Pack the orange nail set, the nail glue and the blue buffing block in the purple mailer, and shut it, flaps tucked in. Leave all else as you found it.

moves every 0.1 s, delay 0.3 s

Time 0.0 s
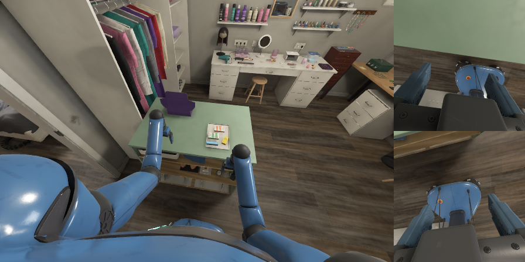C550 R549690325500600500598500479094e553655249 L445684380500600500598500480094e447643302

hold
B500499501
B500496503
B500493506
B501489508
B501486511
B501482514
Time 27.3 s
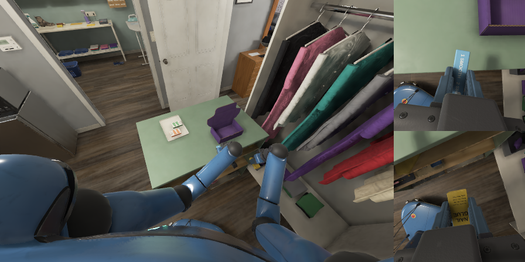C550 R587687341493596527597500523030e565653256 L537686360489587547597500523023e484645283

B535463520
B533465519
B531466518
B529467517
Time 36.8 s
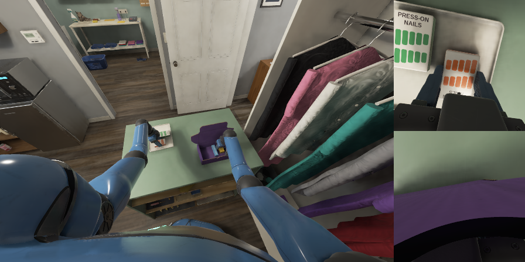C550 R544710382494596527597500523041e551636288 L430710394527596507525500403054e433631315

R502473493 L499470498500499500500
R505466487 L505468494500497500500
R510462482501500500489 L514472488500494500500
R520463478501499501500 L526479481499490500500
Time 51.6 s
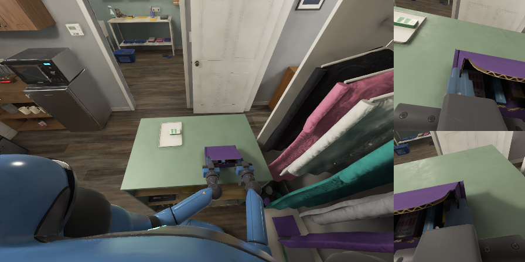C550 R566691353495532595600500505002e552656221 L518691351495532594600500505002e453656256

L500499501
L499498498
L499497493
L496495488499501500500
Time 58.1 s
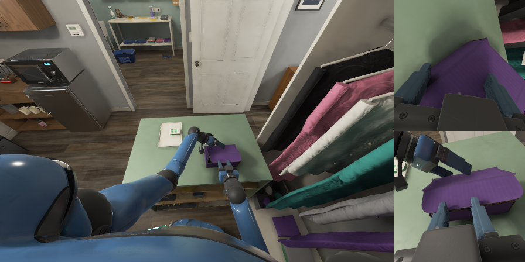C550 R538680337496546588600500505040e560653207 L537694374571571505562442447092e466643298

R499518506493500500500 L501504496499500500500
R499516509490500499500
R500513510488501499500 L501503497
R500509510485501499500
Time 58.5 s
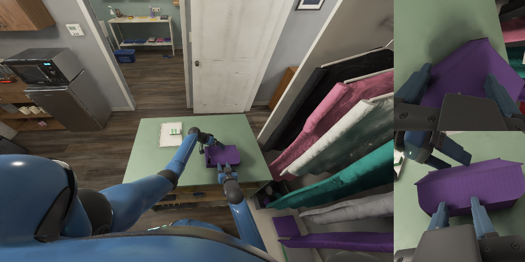C550 R538688338495551586600500505040e559654210 L537694374571571505562442447092e466643298

R499506510482500499500
R499503510482500499500
R499502510482500499500
R499501509482500499500
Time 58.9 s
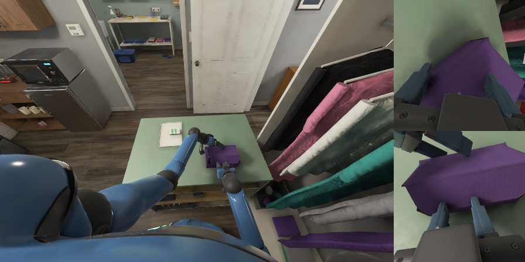C550 R538692342496569572600500505040e556656221 L538695374571570505562442447092e466643298

R500500508482500499500
R500499507483500499500
R500498505486500499500
R500498503492500499500
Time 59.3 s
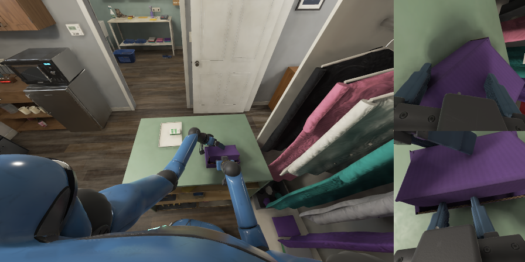C550 R538693345497586551600500506040e553656237 L538695374571570505562442447092e466643298

L501502497499501500500
hold
hold
hold
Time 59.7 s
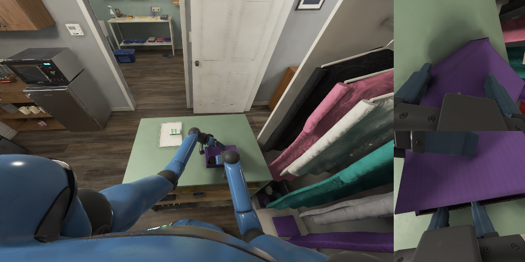C550 R538692346498592539600500506040e552655246 L538695374571570504561441447092e466643297

R500501500498500500500 L500503498
R500503498495500500500 L500505497501502501500
R500505497 L501506497502503501500
R500505497 L501507496502503501500
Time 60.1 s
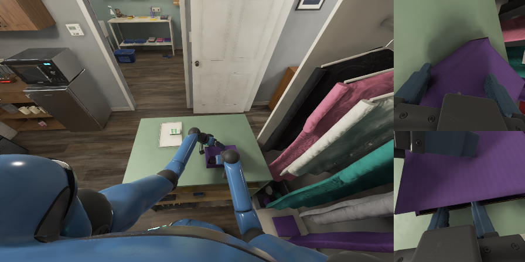C550 R538693346498593537600500506040e551655247 L538695374571570504561441447092e466643298

R500503494 L500507496502503501500
R500499492 L500507496503503501500
R500495489 L500508496503504501500
R501491487 L500509496503504501500
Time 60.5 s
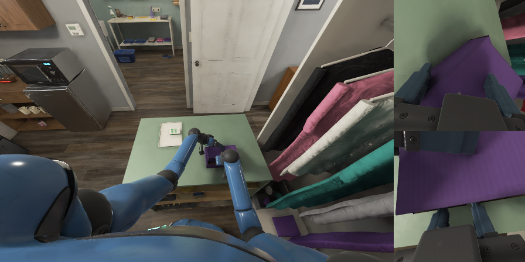C550 R538695343498594534600500506040e552655246 L538696373571570504559443443092e466643298

R503489487 L500508497503504501500
R504488489 L500507497503504501500
R505488492 L501507497503503501500
R505491495 L501507497503503501500
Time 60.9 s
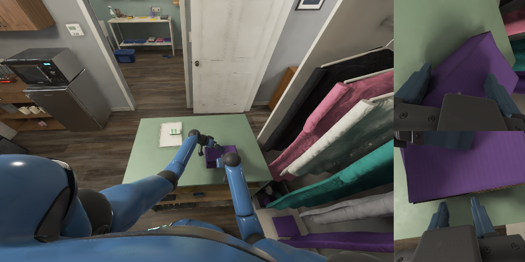C550 R538691338498594535600500506040e552656241 L538699372571570504556446437092e466643297

R503496497 L500507497503503501500
L500507498
L500506499
L500505499
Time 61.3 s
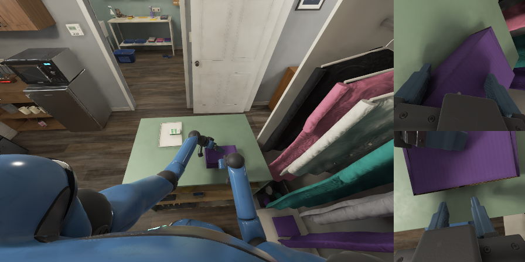C550 R540687335498594535600500506040e553656240 L538700372571570504553449433092e466644297

R500499501
hold
R500500500
hold
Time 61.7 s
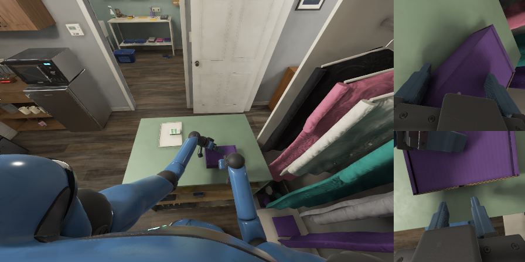C550 R540687335498594535600500506040e553656240 L538701371571570503553449432092e466643297

R500500500499500500540 L500502499
R504497500500500500540 L500497499
R509494499500500500540 L500491500
R515491497500500500540 L500479503
R521486497500500500539 L499469503
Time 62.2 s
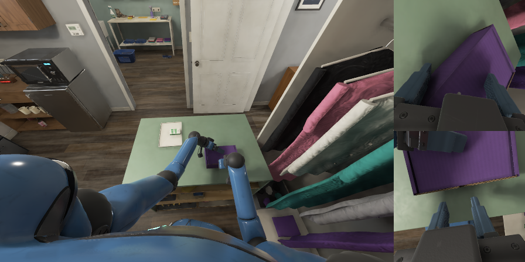C550 R541687335498594534600500506041e553656240 L538701371571570503553449432092e466644297

R526483496 L493465501500498502500
R529481497 L487466498500496503500
R530482497 L477471492500493505500
R529482496 L468477486500490507500
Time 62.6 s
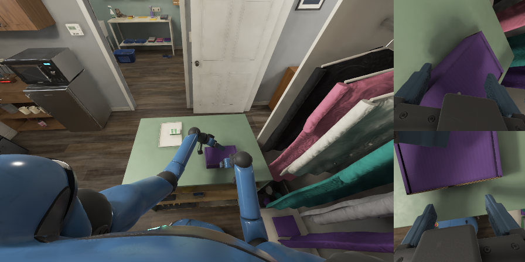C550 R550681334498594534600500506094e553656240 L536689372570571504555450433092e465645295

R526483496 L462481481499488508500
R523484497 L459483479499487509500
R517489498 L461486480499488509500
R511493499 L466488483499489508500
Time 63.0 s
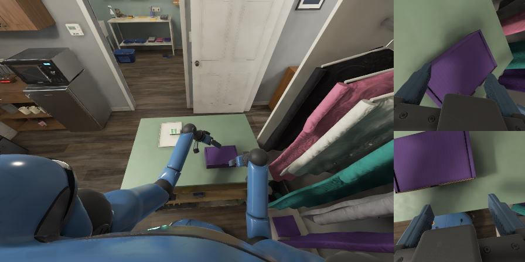C550 R562673332498594534600500506094e555656242 L523678367561578514569456442092e460650285

R506497499 L475492488500492506500
R502499500 L484495493500495504500
L493498496
L498500499
